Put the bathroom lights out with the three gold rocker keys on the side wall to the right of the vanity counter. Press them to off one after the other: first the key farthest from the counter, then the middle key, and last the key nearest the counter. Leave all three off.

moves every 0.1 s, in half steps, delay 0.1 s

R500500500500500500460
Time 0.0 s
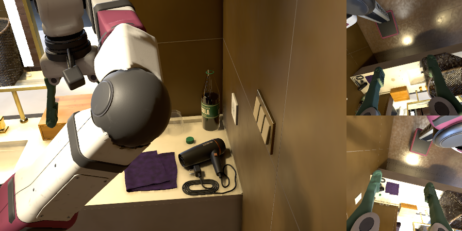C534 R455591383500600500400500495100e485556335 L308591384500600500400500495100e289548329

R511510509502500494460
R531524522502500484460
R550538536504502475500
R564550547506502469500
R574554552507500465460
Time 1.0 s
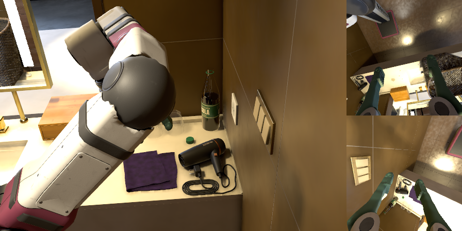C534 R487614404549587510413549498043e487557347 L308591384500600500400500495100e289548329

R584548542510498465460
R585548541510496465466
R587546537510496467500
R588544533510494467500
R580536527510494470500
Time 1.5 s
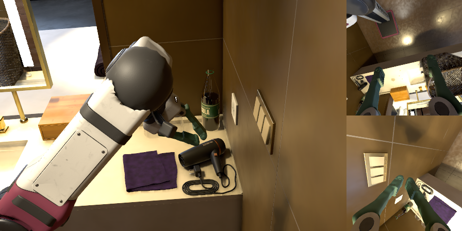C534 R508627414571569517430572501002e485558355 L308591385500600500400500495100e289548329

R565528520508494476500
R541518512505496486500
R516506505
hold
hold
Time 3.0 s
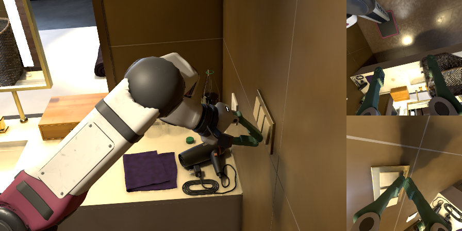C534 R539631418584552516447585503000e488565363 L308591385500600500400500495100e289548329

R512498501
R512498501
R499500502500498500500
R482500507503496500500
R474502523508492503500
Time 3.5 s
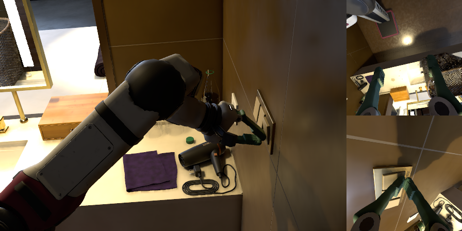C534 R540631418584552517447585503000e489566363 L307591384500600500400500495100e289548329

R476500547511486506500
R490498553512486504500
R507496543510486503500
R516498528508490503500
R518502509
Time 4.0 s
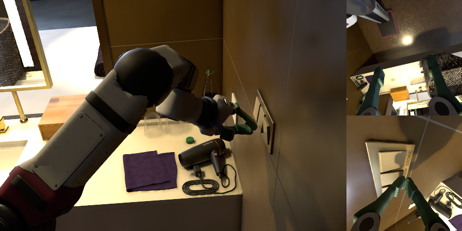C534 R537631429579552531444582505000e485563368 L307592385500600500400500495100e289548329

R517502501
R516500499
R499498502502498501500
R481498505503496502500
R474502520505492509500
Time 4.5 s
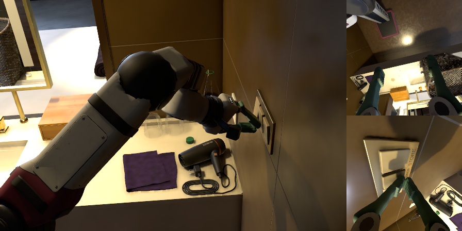C534 R538630431578553533442582505000e486564367 L307591384500600500400500495100e289548329

R478500544507490513500
R494500551509490515500
R508498545509490512500
R516498528507492508500
R517498511
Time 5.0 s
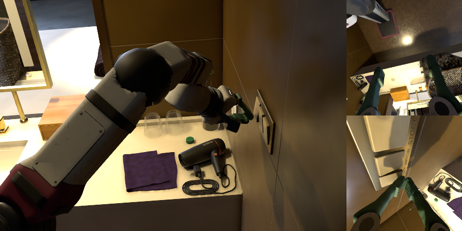C534 R537631441568559543433574505000e484565370 L307591385500600500400500495100e289548329

R514498501502498501500
R512500497
R510500497
hold
R506500499
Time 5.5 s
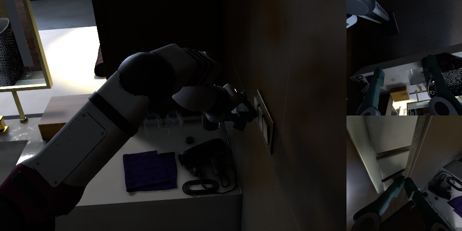C534 R539630442568559544433574505000e485566370 L307591384500600500400500495100e289548328

hold
L504498498
R496500499
R478500496500500500540
R455502486500502503540
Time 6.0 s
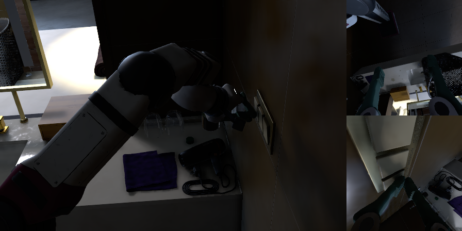C534 R537631441568559544432574505000e485565370 L308591385500600500400500495100e289548329

R438500475501506506540
R429498468501508508540
R425498462503510510540
R431500462501510511540 L500500500
R440502466500510510540 L502500501
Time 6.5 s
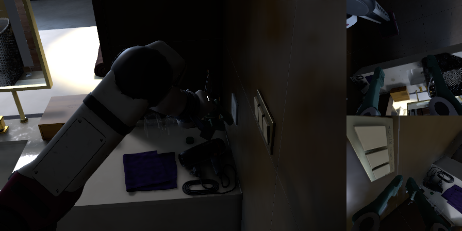C534 R518630432566563541428568512018e485560362 L307591384500600500400500495100e289548329

R452504470498508509540
R463504476499506507540
R474502485499506504540
R488500493499502502540
R497500498500500500540
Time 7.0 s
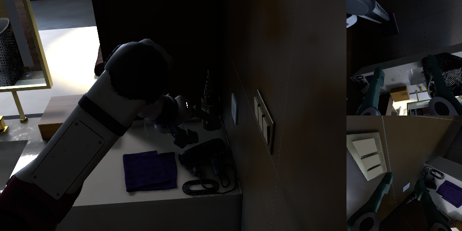C534 R509631427565566537425565515063e484558360 L308591385500600500400500495100e289548329

R501502498500500500537
hold
R502500501
hold
L498500499
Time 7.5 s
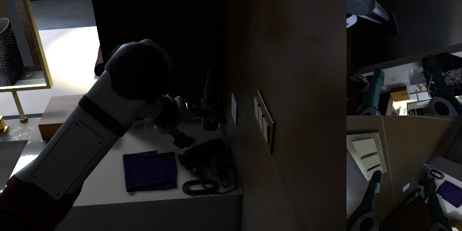C534 R509631427565566537425564515100e484558361 L308591385500600500400500495100e289548329

hold
hold
hold
hold
hold
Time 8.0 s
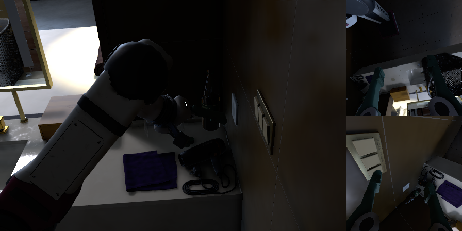C534 R509631427565566537425565515100e484558360 L308591384500600500400500495100e289548329

hold
hold
hold
hold
hold
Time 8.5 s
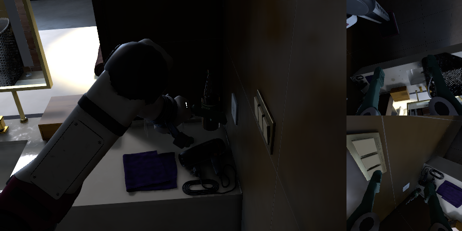C534 R509631427565566537425565515100e484558360 L308591384500600500400500495100e289548329

hold
hold
hold
hold
hold
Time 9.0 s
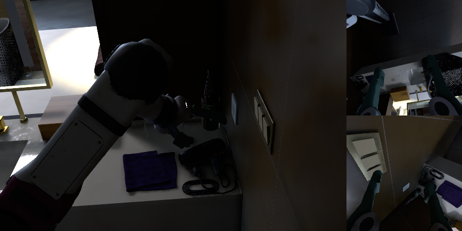C534 R509631427565566537425565515100e484558360 L308591384500600500400500495100e289548329

done
